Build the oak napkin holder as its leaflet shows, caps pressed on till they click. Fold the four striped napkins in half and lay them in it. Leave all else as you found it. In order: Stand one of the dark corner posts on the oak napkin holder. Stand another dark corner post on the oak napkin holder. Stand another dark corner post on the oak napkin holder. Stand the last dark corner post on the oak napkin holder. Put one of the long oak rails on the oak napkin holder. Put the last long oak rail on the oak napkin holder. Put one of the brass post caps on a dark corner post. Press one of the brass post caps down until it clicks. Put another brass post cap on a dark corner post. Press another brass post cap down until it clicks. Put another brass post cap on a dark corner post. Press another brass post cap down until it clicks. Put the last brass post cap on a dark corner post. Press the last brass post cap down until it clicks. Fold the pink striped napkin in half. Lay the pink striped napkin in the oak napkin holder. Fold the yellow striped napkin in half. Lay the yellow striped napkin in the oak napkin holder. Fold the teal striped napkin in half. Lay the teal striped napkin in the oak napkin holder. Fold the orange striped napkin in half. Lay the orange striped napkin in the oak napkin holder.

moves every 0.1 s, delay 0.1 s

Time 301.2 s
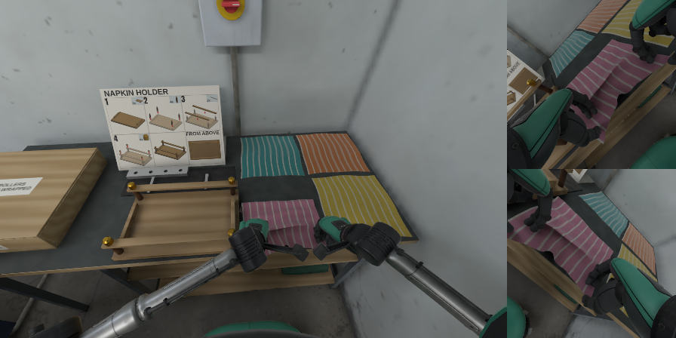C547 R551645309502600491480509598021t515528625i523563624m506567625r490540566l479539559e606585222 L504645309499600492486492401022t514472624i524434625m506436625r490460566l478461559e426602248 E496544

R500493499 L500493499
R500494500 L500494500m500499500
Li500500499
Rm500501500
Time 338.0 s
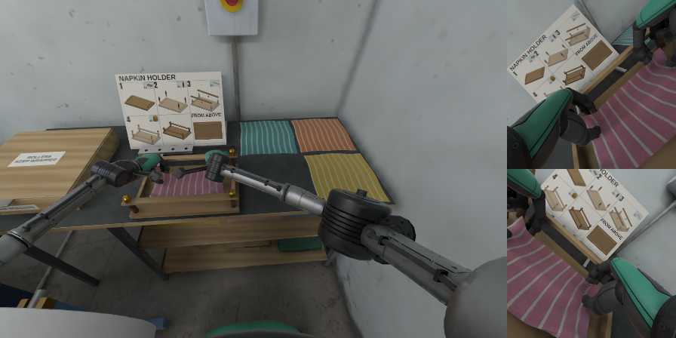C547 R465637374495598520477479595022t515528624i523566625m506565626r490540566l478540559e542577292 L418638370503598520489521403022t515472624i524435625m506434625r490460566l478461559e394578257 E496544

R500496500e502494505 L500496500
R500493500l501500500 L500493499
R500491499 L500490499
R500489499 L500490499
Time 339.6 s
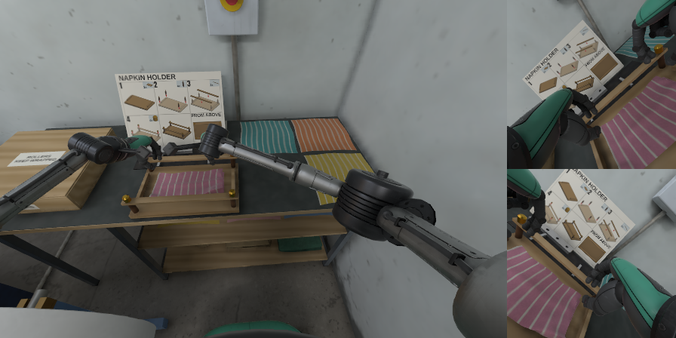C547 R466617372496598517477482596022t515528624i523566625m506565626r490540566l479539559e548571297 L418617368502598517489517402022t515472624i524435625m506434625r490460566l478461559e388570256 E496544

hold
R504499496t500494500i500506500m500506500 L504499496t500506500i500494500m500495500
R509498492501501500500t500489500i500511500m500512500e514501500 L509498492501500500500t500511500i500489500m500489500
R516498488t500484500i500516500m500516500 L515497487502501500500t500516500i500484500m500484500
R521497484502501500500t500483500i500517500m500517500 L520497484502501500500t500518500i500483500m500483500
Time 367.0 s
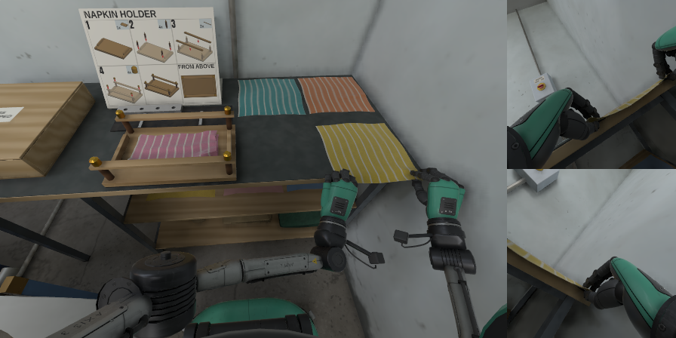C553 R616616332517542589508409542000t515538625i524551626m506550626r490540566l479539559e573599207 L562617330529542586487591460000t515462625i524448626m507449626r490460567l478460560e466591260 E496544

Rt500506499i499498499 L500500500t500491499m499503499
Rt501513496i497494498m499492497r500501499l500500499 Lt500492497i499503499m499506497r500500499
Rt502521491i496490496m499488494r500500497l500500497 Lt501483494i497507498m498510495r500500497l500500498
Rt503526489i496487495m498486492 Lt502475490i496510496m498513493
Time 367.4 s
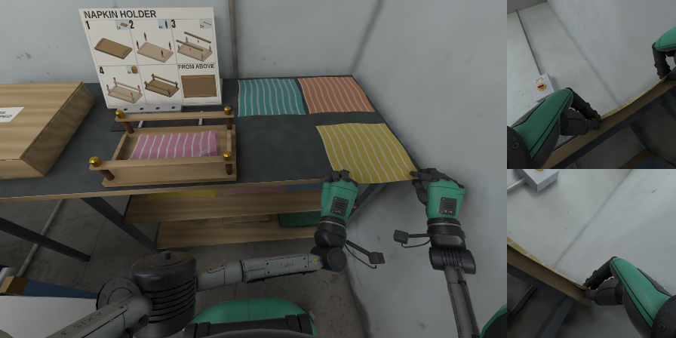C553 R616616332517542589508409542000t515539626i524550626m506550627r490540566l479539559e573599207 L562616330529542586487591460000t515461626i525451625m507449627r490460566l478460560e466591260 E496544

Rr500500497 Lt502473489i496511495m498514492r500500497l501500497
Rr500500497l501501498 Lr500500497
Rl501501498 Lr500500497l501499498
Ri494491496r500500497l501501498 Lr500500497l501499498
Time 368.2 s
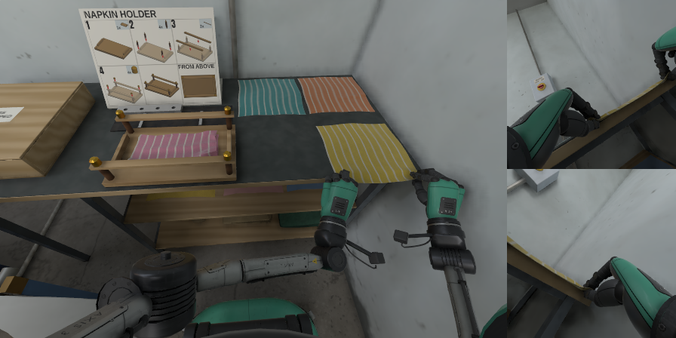C553 R616616332517542589508409542000t515539625i523548625m508549626r490540559l479540553e573599207 L562616330529542586487591460000t516461626i524452625m507450627r490460560l479460554e466591260 E496544

R497491500 L498490500l500499498
R497489501r499501499 L498487499r499499498
R496486501499500500500i495491496l500501499 L498486499l500499499
R495485502499499500500r499502499 L497484499499500501500r500499499
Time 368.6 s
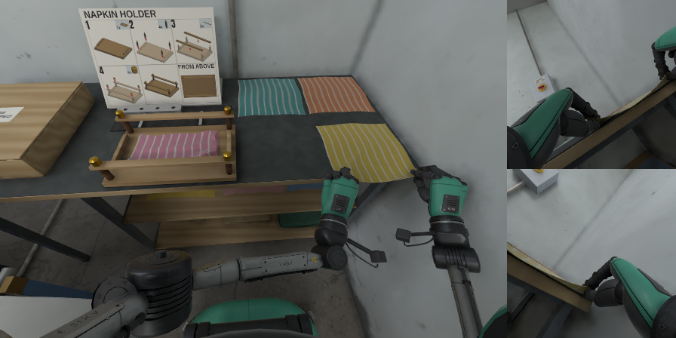C553 R616613332516542589507409542000t516539625i526547625m508549626r490541557l479541552e574598205 L562614330529543586487590459000t516461626i524452625m507450627r490459557l478459552e464591261 E496544

R494484502499499500500 L495484500r500498499
R491483503499499500500 L492483501
R486482504499498500500 L488483503500499500500
R480482506500497500500 L482482505500498500500
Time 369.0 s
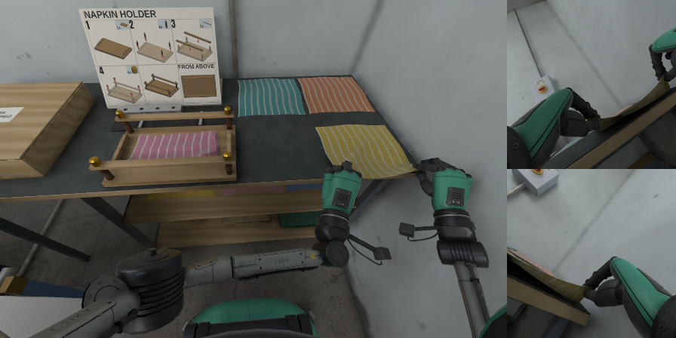C553 R613606333515544589507410543000t516539625i525547625m508549626r490543556l478542551e576597203 L560606330528544585486590458000t516461626i524452625m507450627r490457556l478458551e460592262 E496544

R475482507500496500500 L476482507499497500500
R472483508499496500500 L472483509499497500500
R471483509499496500500 L471483509500497500500
R471483509499496500500 L471484509500497500500
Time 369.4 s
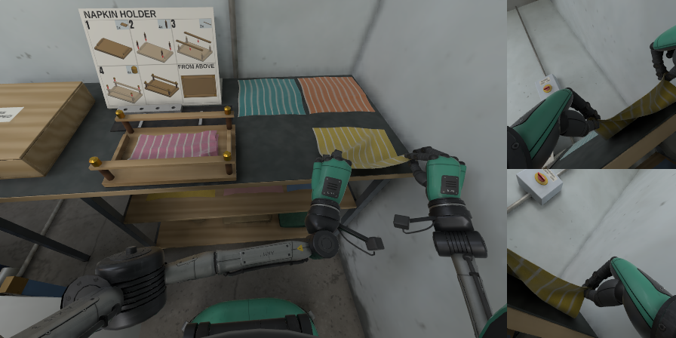C553 R603599336510545589505411544000t515539625i525547625m508549626r490543556l478542551e578596202 L551599332526545586487589457000t516461626i524452625m507450627r490457556l478458551e452593263 E496544

R471483509499495500500 L472484509500497500500
R471483509499495500500 L472484509499497500500
R471483509500495500500 L472483509499497500500
R470483509500496500500 L471483509e477496503
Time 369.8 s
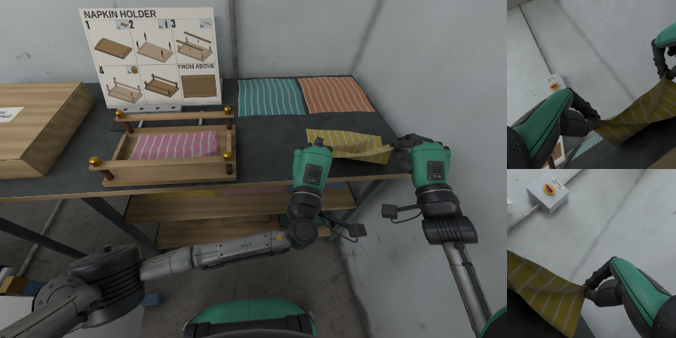C553 R591592340505546589502411546000t515539625i525547625m508549626r490543556l478542551e580595203 L539593336522546586489589456000t516461626i524452625m507450627r490457556l478458551e442593263 E496544

R471483509500496500500 L471483509500497500500e478494504
R472481509499496500500 L472482510499497500500
R474480509498495500500 L474480510499497500500
R476477509497496500500 L476478510498497501500
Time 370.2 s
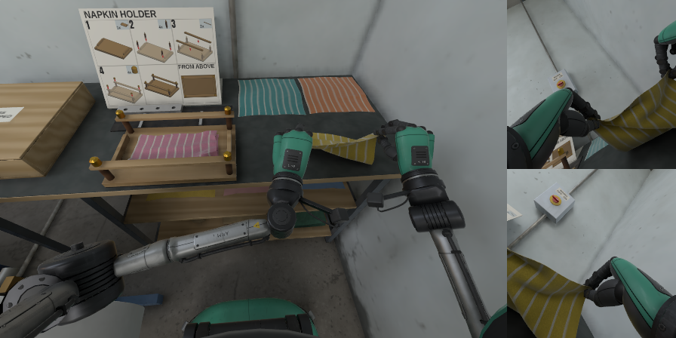C553 R579586344500547588500412547000t515539625i525547625m508549626r490543556l478542551e583596207 L527586340519547586491588454000t516461626i524452625m507450627r490457556l478458551e433591265 E496544

R478474510497496500500 L479475509497497501500
R479472510496496500500e531489524 L480473510495498501500
R481471510495497500500e533485527 L481472510495498501500e490489510
R482471510495497499500 L482471510496498501500e491488511
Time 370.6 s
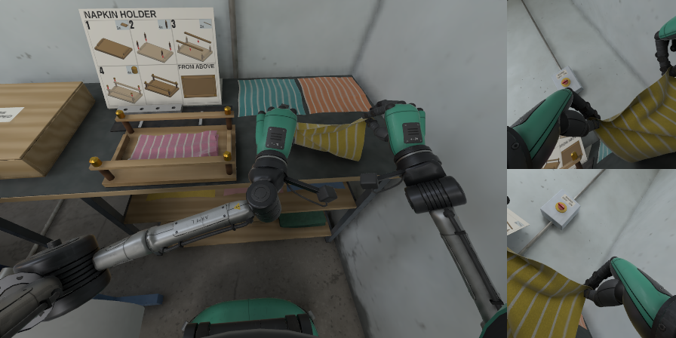C553 R569575348495551586497414551000t515539625i525547625m508549626r490543556l478542551e593593215 L518576344516551585491586450000t516461626i524452625m507450627r490457556l478458551e427589266 E496544

R482470510496497499500 L483470509496498501500e493488510
R482471509495497500500 L482471509495498501500e494489510
R481470509495496500500 L482471510495498501500e494487511
R481470510495496499500 L481472510495498501500e494487511
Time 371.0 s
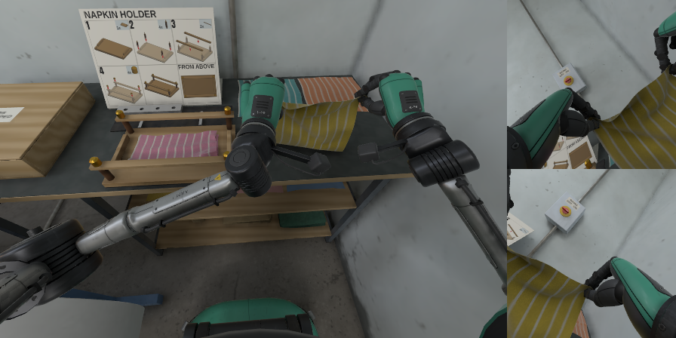C553 R562564352492557582494418556000t515540625i525547625m508549626r490543556l478542551e604586228 L510564348513557581492582444000t516461626i524452625m507450627r490457556l478458551e424584271 E496544

R482470510496497499500 L482471510496498500500e495486511
R480473509496497500500 L480473509495498500500
R476476507495497500500 L476476508495498501500
R472481505495497500500 L472482505496498501500
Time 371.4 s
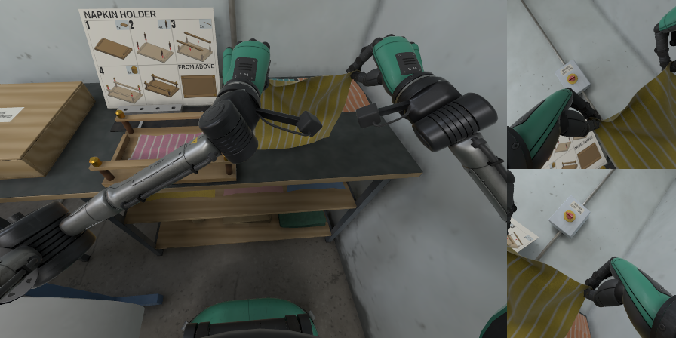C553 R554553356489562578491422561000t515540625i525547625m508549626r490543556l478542551e610578243 L502553352510562578493578438000t516460626i524452625m507450627r490457556l478458551e421578275 E496544

R468486503496498500500 L468487503496498501500
R466492501496498499500 L466492501496499500500
R465494500497499499500 L465495500496499500500e473492491
R465496499497499500500 L465497500496499500500
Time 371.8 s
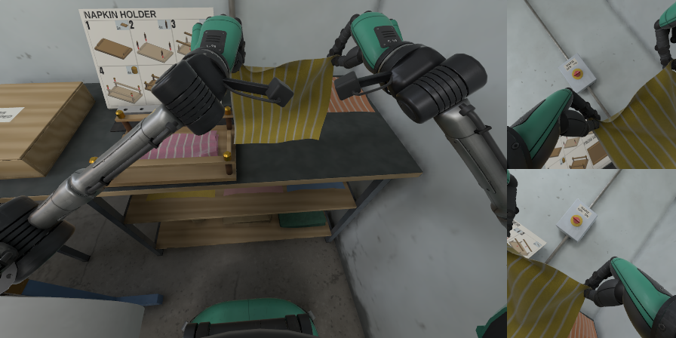C553 R541547357487567573488426566000t515540625i525547625m508549627r490543556l478542551e606577258 L489547354508567574494574433000t516460626i524452625m507450627r490457556l478458551e414575274 E496544

R465497499497499500500 L465497500497499501500
R465497500496499499500 L466497499497499501500
R465497500496499499500 L466498499496499500500
R465497499496499500500 L466498500496499500500
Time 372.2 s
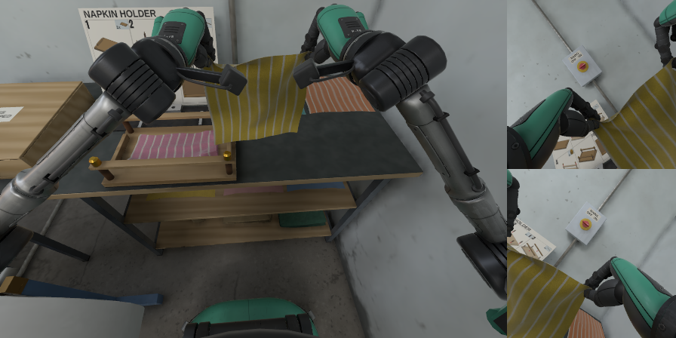C553 R527546357487571569487429570000t515540625i525547625m508549627r490543556l478542551e595579269 L475546353506570571494571430000t516460626i524452625m507450627r490457556l478458551e403571269 E496544

R465498499497499500500 L465498500496499501500e475487483
R465498498497499499500 L465498499496499501500e474485481
R465498498497499499500 L465498498497500500500
R465499498497500500500 L465500498497500500500
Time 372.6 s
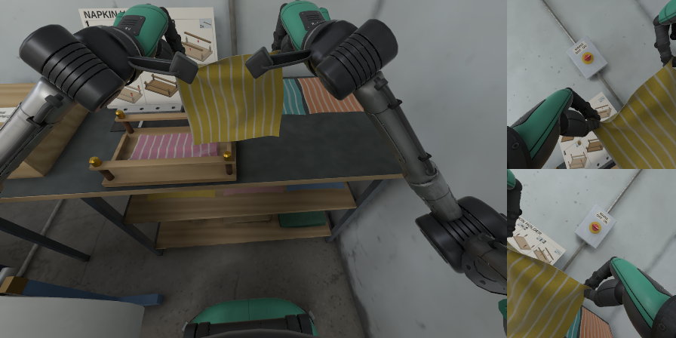C553 R512545357487574566485433573000t515540625i525548625m508549627r490543556l478542551e583579278 L461546353505574567494567426000t515460626i524452625m507450627r490457556l478458551e393567262 E496544

R465500498498500500500 L465500498497500500500
R465500498498500500500 L465500498
R465499498498500499500e473493514 L465500498498500500500
R465500497497500499500 L465500498497500500500
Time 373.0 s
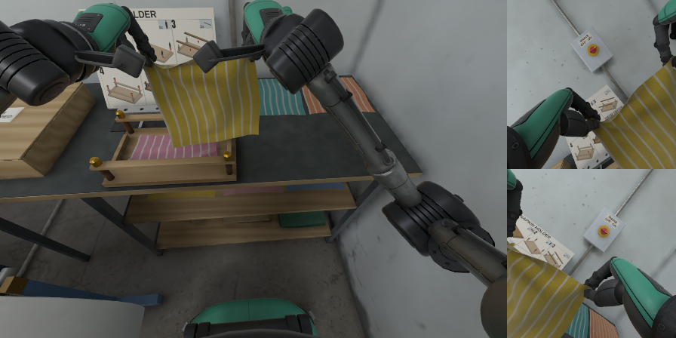C553 R498545356487577563485436575000t515540625i525548625m508549627r490543556l478542551e570578285 L446546352505577564494564424000t515460626i524452625m507450627r490457556l478458551e384561252 E496544

R465500497e474490512 L465500498497500500500
R465499497498499500500e480483514 L465500498497499500500
R465499498498499500500e486475517 L465500498
R468499498497500500500e485477515 L468500498498500501500
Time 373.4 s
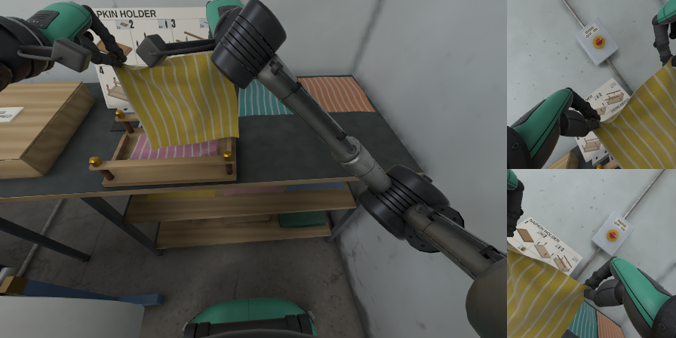C553 R483545355488579560484438577000t515540625i525548625m508549627r490543556l478542551e560573290 L432546351505579561495561421000t515460625i524452625m507450627r490457556l478458551e377553241 E496544

R473500498e482486509 L473500498498500501500
R479500498498499500500 L479500499498500500500
R485500499 L484500499
R491500499 L491499499
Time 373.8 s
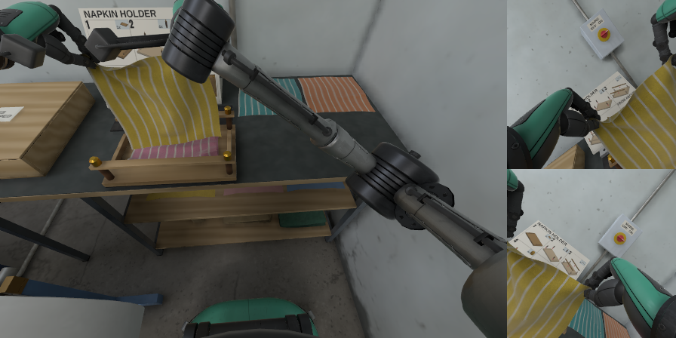C553 R472545354488581558484441579000t515540625i525548625m508549627r490543556l478542551e554566295 L420546351505581559494559420000t515460625i524452625m507450627r490457556l478458551e373543233 E496544

R497499499500500500500 L497499499
hold
L500500500
R500500500
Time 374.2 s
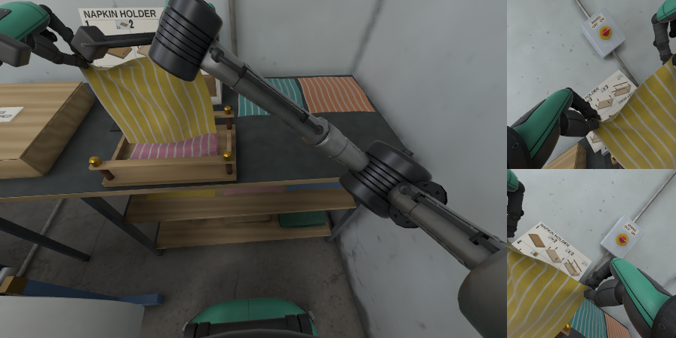C553 R469545354488581558484441579000t515540625i525548625m508549627r490543556l478542551e551566295 L418546350505581559494559419000t515460625i524452625m507450627r490457556l478458551e372541231 E496544

hold
hold
hold
hold
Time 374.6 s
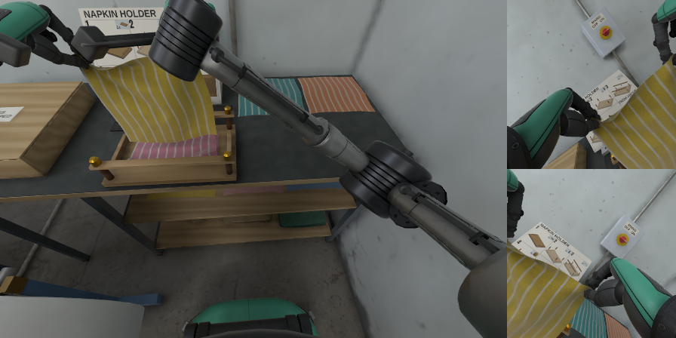C553 R469545354488581558484441579000t515540625i525548625m508549627r490543556l478542551e551566295 L418546350505581559494559419000t515460625i524452625m507450627r490457556l478458551e372541231 E496544

hold
R500500502 L500500502499500500500
R500500505499501500500 L499501505
R500501507498501500500 L498501509498501500500
R500502509497501499500 L498502512497502501500
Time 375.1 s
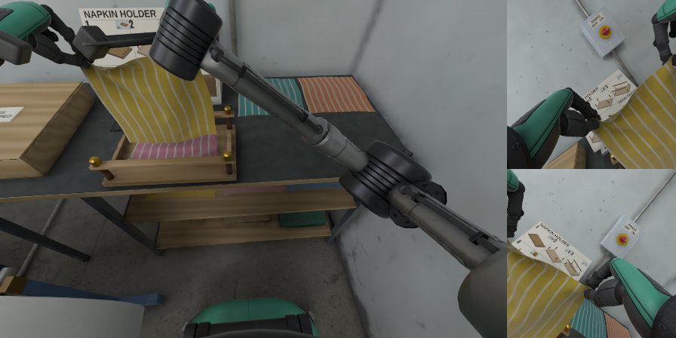C553 R469545355488581557484442580000t515540625i525548625m508549627r490543556l478542551e551566295 L418546351505581558494558419000t515460625i524452625m507450627r490457556l478458551e373542232 E496544

R499502511497501499500 L498502515497502501500
R499503513496502499500 L498502516497502501500
R500504512496502500500 L498504514497501500500
R500506509497501500500 L499506511497501500500
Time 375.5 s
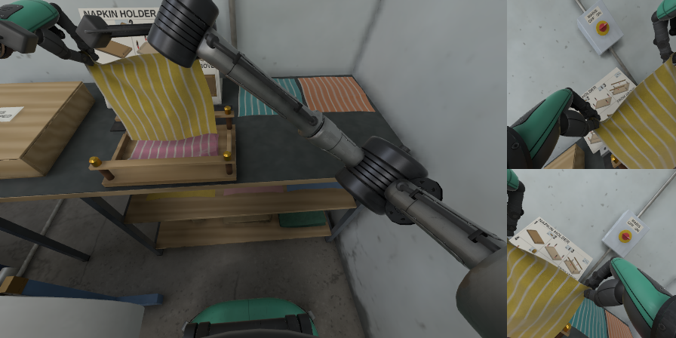C553 R469547359490584554485446583000t515540625i525548625m508549627r490543556l478542551e549564295 L417547357506584554492554417000t515460625i524452625m507450627r490457556l478458551e375548239 E496544

R500507505 L500507506
R501508501499500499500 L500507501498500500500
R501507497498500499500 L500507496
R501506494498499500500 L500506492499499501500
